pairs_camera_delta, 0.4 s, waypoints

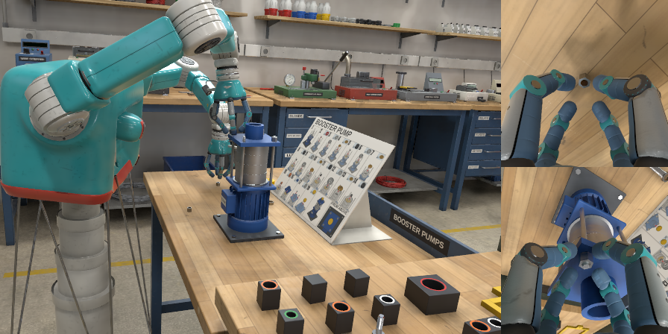R -46 -102 1186, 9 98 19, 99 -10 3, 26, tips 0 -19 123, 19 0 123, 0 20 123, -19 0 123. L -111 24 1562, -7 96 27, 25 28 -93, 28, tips 0 20 123, 21 0 123, 0 -21 123, -21 0 123. Base. Camera 498, 7 -96 -27

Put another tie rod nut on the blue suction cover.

R: position x=+0 y=+0 z=+0 index index_x=+0 index_y=+0 index_z=+0 middle middle_x=+0 middle_y=+0 middle_z=+1 ring ring_x=+0 ring_y=+0 ring_z=+0 | L: position x=-2 y=+22 z=+6 rotation rx=-0.8 ry=+11.0 rz=+3.2 grip=-5 thumb thumb_x=+0 thumb_y=-4 thumb_z=+0 index index_x=-4 index_y=+0 index_z=+0 middle middle_x=+0 middle_y=+5 middle_z=+0 ring ring_x=+5 ring_y=+0 ring_z=+0 | base forward=+0 left=+0 turn_left=+0.0
